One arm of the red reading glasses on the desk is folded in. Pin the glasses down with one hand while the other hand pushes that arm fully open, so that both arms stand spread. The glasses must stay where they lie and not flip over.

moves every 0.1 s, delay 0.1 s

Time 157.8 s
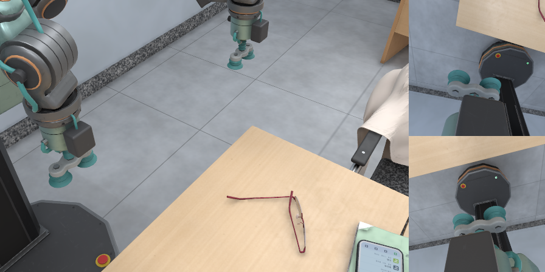C542 R452606358499600500442500418040e386508350 L520609440500600500443500418040e455511437

hold
R500499500501500498500 L500499499
R501497501501500495500 L500497499499501501500
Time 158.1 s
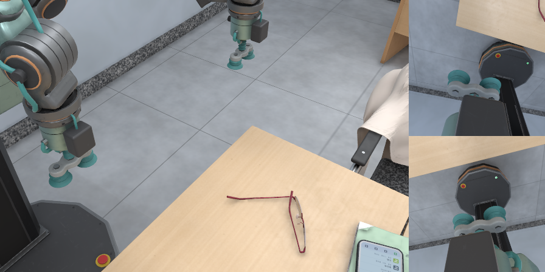C542 R452606358500600500442500418040e386508350 L520609440500600500443500418040e455511437

R506494503502501491500 L502494495497503501500
R511491506504502487500 L504493491496504501500
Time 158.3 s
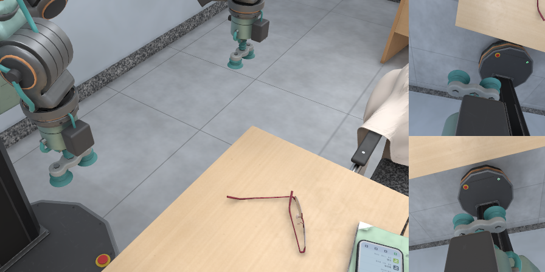C542 R452605358504600501442503418040e385508349 L520608440500600499442499419040e455511437

R520490510505501484500 L507492484496504502500
R529489513505501483500 L510491477496504502500
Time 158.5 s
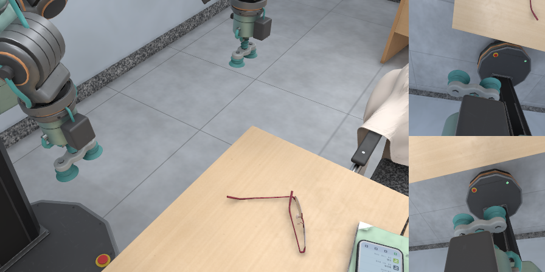C542 R455603360514599504442512419040e383507347 L521606437499600496439496421040e456511439

R538488516504501482500 L513491471496505502500
R544488520505502482500 L515492467496505502500
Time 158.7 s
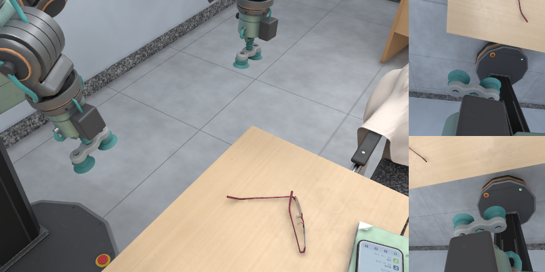C542 R462601362527596507444522420040e383507345 L524604432497600494437493423040e457511440

R547489522505502483500 L516493464496504502500
R548490522504501484500 L517494463496504502500
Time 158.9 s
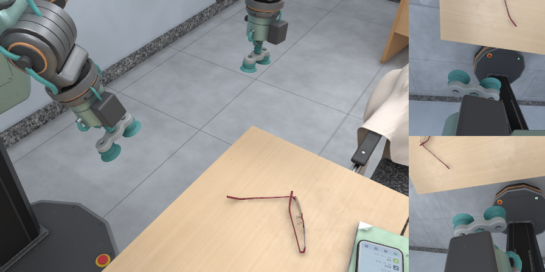C542 R472598367539592510446531422040e385508346 L527603425495599491434490425040e460512441

R549491521504501484500 L517494462495504501500
R549493521504501485500 L516495462495504501500
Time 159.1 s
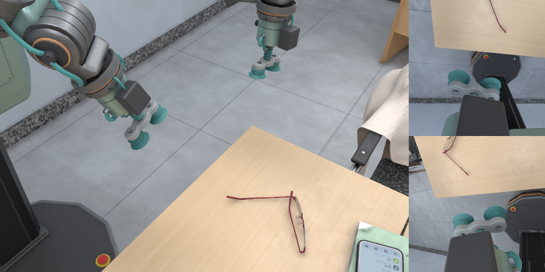C542 R482596371549587512449539423040e389511347 L531601417493599489432487428040e463515442

R549494522504501485500 L515497463496504501500
R550495522504501485500 L516498463496504501500
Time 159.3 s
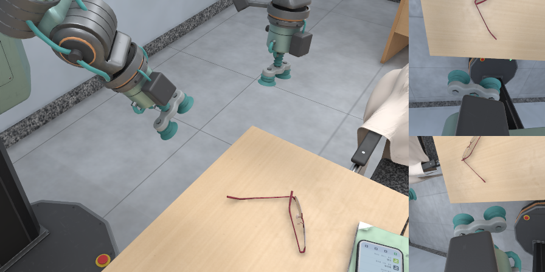C542 R492595376557581514453546425040e394514349 L534600409492599486430484430040e467518442

R551497521504501484500 L516499462496503502500
R551499519504501484500 L516501462496503502500
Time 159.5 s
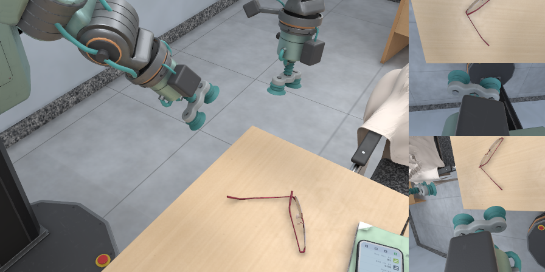C542 R503594380565574516458553427040e400518351 L537600401491598484429482432040e472522441

R550501519504501484500 L515503463496504501500
R551503519505501484500e532540502 L515504462496504501500
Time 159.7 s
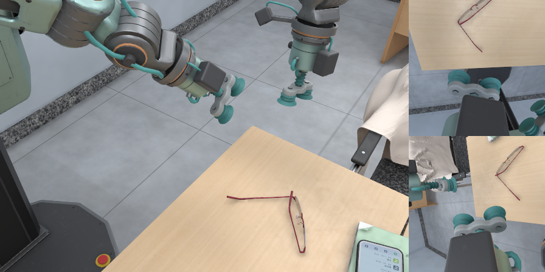C542 R513594384573566517463560429040e406524353 L541600393489598482427479435040e477528441

R550506517505502483500e533550493 L514507464495504502500
R549510514505502481500e532557491 L513510465495505502500
